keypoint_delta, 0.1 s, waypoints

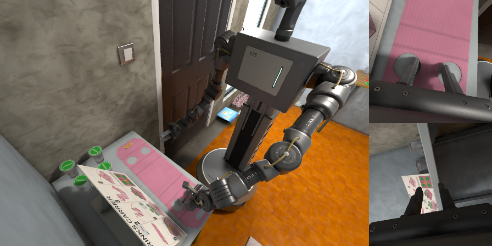R -91 822 721, -69 1 -73, 1 100 0, 34. L 47 806 350, -44 81 40, 67 0 74, 50. Base. Camera 1581, 4 69 73, 100 -6 0

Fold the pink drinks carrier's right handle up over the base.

R499501500 L500501500490501489511501513 B500500500
